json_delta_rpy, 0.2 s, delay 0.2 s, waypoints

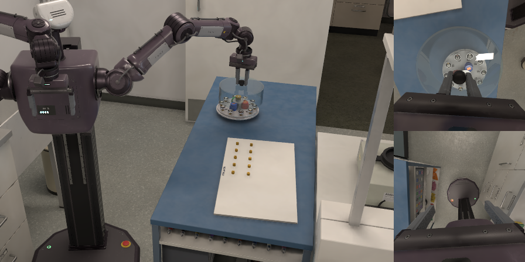R 305 38 1217, 0 0 -100, 0 -100 0, 110. L -207 734 1069, 0 0 -100, -44 -90 0, 27. Base. Camera 1685 390 1952, -86 7 -51, 7 100 1

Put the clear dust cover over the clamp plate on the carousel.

{"right": {"position": {"x": 0.5, "y": -0.5, "z": -0.2}, "rotation": {"roll": 0.0, "pitch": -0.1, "yaw": 0.0}}, "left": {"position": {"x": -45.6, "y": 1.2, "z": 0.2}, "rotation": {"roll": 0.3, "pitch": 0.4, "yaw": 0.3}, "grip": 0.00}, "base": {"forward": 0.0, "left": 0.1, "turn_left": 0.0}}
